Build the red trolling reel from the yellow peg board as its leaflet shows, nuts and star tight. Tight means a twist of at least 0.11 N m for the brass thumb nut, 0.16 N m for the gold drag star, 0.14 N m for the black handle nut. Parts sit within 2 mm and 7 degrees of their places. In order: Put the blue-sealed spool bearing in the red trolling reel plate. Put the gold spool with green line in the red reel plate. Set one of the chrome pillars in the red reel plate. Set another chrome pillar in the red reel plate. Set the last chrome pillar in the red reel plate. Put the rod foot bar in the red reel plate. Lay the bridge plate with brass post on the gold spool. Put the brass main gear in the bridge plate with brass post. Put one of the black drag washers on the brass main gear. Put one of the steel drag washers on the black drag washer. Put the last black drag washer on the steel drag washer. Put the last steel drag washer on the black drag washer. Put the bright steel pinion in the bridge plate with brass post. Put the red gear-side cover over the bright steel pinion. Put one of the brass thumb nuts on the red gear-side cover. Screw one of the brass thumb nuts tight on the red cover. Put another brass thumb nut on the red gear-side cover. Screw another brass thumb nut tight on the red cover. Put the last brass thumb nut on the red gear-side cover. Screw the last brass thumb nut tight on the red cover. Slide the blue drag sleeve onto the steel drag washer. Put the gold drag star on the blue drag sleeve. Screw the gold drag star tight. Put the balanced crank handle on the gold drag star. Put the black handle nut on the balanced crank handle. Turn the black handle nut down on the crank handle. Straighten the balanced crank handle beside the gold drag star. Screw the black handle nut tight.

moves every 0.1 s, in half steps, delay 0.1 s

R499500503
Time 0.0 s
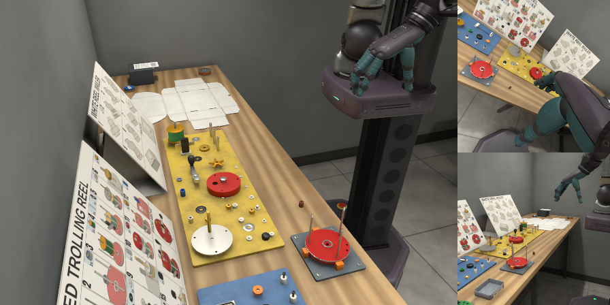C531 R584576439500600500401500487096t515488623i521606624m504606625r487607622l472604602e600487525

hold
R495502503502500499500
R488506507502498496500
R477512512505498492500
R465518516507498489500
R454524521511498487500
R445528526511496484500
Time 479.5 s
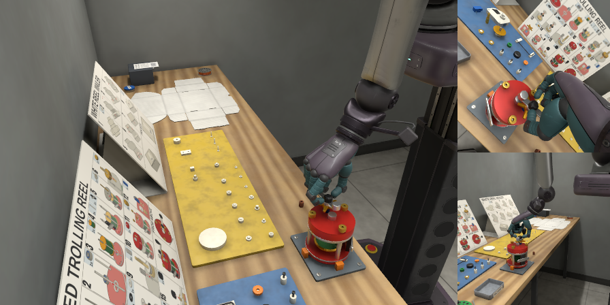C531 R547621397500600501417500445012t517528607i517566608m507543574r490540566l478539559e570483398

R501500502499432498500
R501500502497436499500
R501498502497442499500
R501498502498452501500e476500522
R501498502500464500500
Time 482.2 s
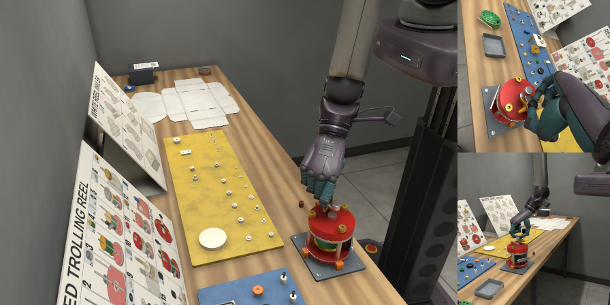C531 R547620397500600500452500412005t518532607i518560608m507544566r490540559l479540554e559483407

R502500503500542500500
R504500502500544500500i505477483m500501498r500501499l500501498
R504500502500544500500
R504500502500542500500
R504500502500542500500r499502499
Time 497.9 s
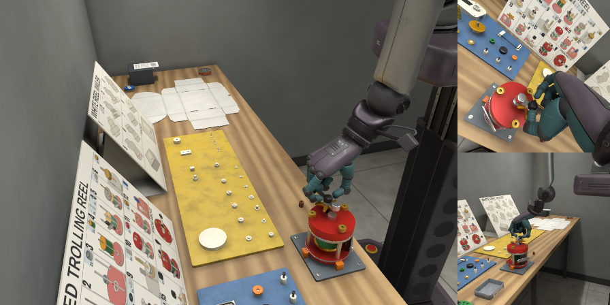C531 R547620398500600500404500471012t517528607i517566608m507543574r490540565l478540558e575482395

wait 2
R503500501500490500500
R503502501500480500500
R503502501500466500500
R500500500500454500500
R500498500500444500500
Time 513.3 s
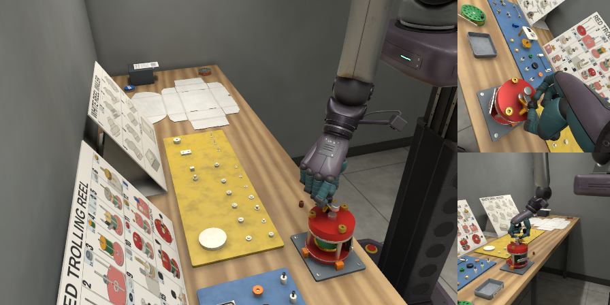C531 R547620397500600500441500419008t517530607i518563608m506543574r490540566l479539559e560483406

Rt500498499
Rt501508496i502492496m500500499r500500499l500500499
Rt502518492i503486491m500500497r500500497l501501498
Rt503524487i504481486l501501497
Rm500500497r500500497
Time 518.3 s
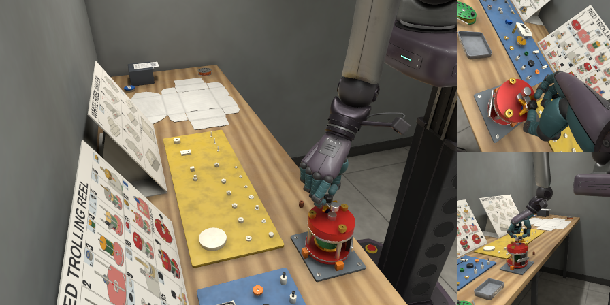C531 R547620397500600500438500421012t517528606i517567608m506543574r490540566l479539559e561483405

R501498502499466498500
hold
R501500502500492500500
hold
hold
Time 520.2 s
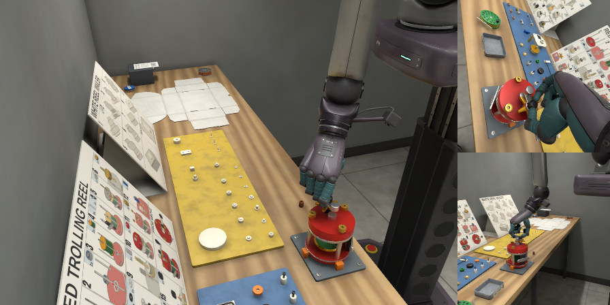C531 R547620397500600500455500411005t517531606i518560608m506543571r490540564l479539557e556482409

R503500501500518500500m500500497l500500498
R503500501500532500500m500500497r500500497l500500498e522504475
R501500502498542501500m500500497l500500498
R501500502498546501500m500500497r500501497l500501498
R500500504500546500500
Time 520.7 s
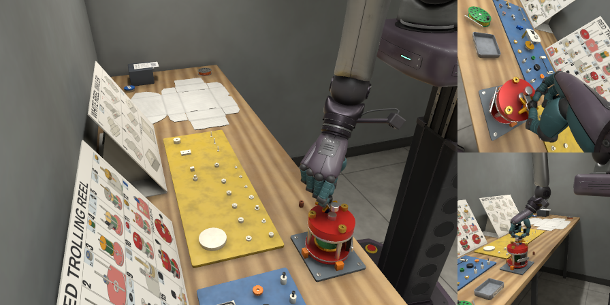C531 R547620397500600500443500418005t515532607i518560608m506543566r490540560l479540554e559482407

R500500504500546500500t506523485m500501498r500501498l500501498
R500500504500546500500
R502500503500546500500
R502500503500548500500m500501499r500501499l500501499
R503502501501548502500
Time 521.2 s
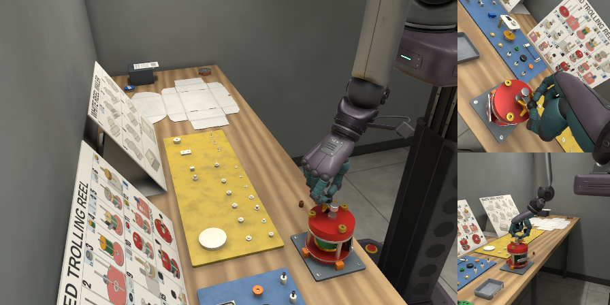C531 R547620398500600499420500440005t514532607i518559608m506544564r490541557l478541551e564483402

R503502501501548502500
R503502501500544500500t508523484r499501499
R501502502500534500500
R501502502500524500500
R502502499500518500500
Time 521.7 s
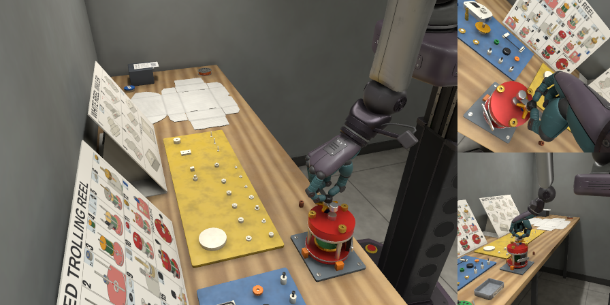C531 R547620398500600500406500467005t513533607i518559608m506545563r490543556l478542551e571482397

R502502499500518500500
R502500499500516500500e527502486
R501500497500514500500
R502502496500510500500
Rt510523484
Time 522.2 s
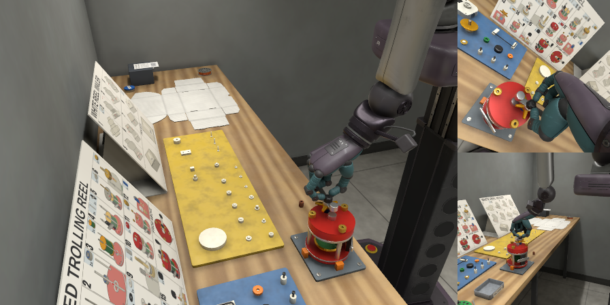C531 R547620398500600500402500478004t513533607i518559608m506545563r490543556l478542551e575482395

hold
hold
R501498502500500500500
hold
hold
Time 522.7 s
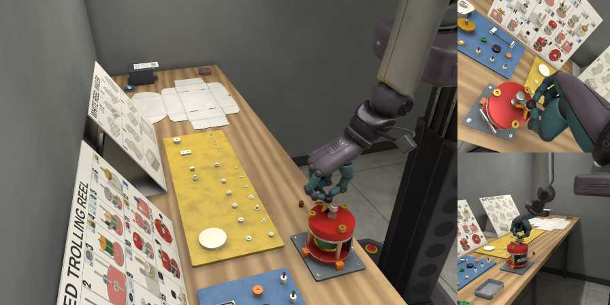C531 R547620399500600500402500480004t513533607i518559608m506545563r490543556l478542551e576482395

hold
R502498503500500500500
hold
hold
hold
hold
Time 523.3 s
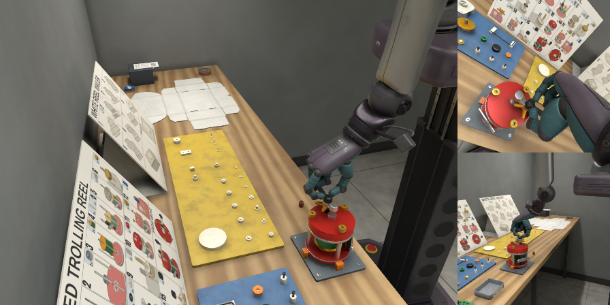C531 R547620399500600500402500480004t515533608i518559608m506545563r490543556l478542551e576482395

Rt505514492i502488493
Rt500501499i500499499
Rt500498500i500502500
Rt500495501i500504500
Rt501493500i499507500m500499502r500499502l500499501
R501500502t502495500i499507500m500499506r500499504l500499503
Rt502499499i500504500r500498507l501498506
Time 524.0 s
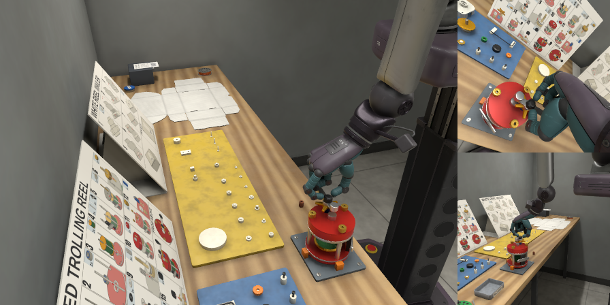C531 R547620399500600500402500480011t515528608i518563608m506545563r490542556l478542551e576482395

Ri500501500m500500506l501499504
Ri500499500m500500506r500500503
Rr500500502l501499503
Rr500500502
Rr500500502
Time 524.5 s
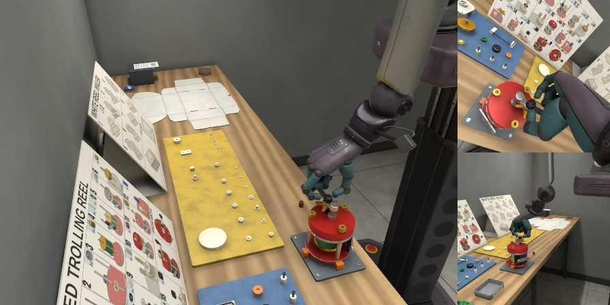C531 R547620399500600500402500480013t517527607i517566608m506544573r490541563l478540557e576482395

Rr500500502l500500502
Rl500500501
hold
R502500499498490501500
R501502495499478503500m500500501
R501502495501460502500
R502500496500444500500
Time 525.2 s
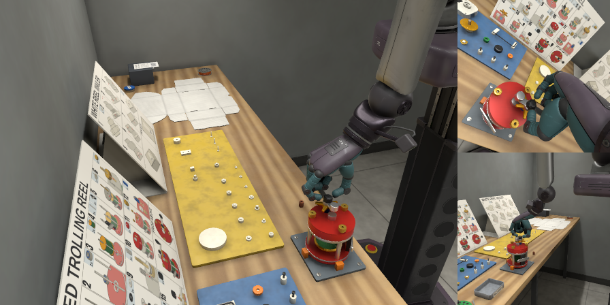C531 R547620398500600500403500476013t517527607i517566608m506544574r490540566l479539559e575482395

R502498499500432500500
R503498501497426499500
R503498501497426499500
R503498501497430499500
R502498499499442498500
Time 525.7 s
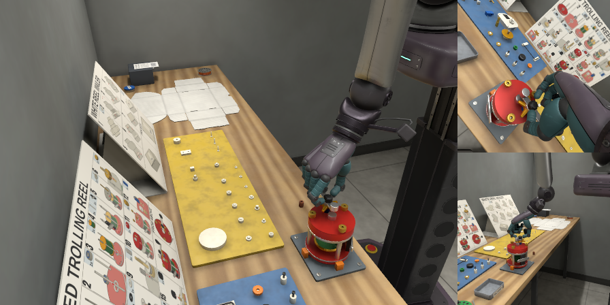C531 R547620397500600500424500436013t517527607i517566608m506544574r490540566l479539559e564483402

R501498502500456500500
R501498502500474500500
hold
hold
hold
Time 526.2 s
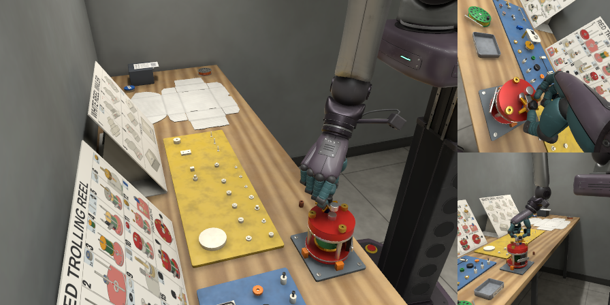C531 R547620397500600500446500416013t517527607i517566608m506544574r490540566l479539559e559483407

R503500501
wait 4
Rt501505500i501495500
hold
Ri500495500
Rt500498499i500495500
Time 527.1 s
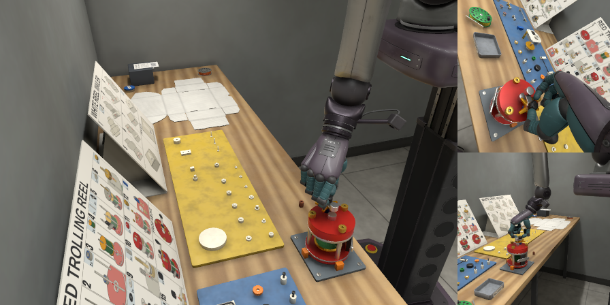C531 R547621397500600500446500416008t518530607i518563608m506544574r490540566l479539559e558483407

Ri501495500
R501498502t500507496i501493496m500500499r500500499l500500499
Rt502517492i503486490m500500497r500500497l501500497
Rt503524487i505480484
Rm500500497r500500497l501501497
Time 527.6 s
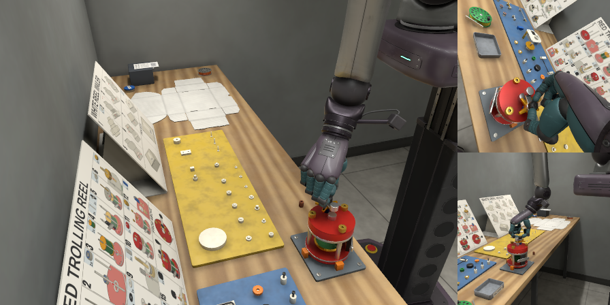C531 R547621397500600500446500416006t517531606i518559608m507544573r490540565l479539558e558483407

Rt503524486i505477483m500500497r500500497l501501498
Rm500500497l500500498
R501500502500514500500m500500497r500500497l500500498
R501500502500528500500
R501500502498542501500i505476482m500500497r500501497l500501498
